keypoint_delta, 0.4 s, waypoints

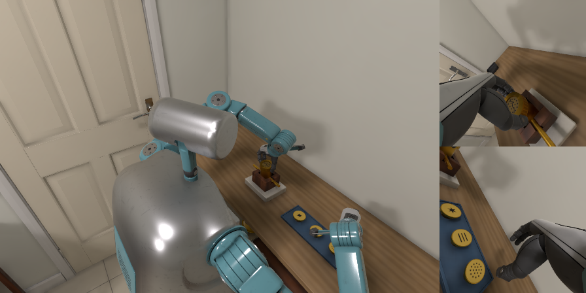R 402 739 524, 28 95 16, 50 -29 82, 65, tips 15 7 125, 21 87 126, 4 87 125. L 184 725 846, 0 100 0, 40 0 -92, 50, tips 18 -15 124, 22 -80 125, 4 -81 126. Base. Camera 1676, -2 59 81, 100 3 0

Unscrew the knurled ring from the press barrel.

R500500500497501496501498503t500500500i500500499m500500500 L497500499525500554472500445t500469492i499523496m500515497 B500500500
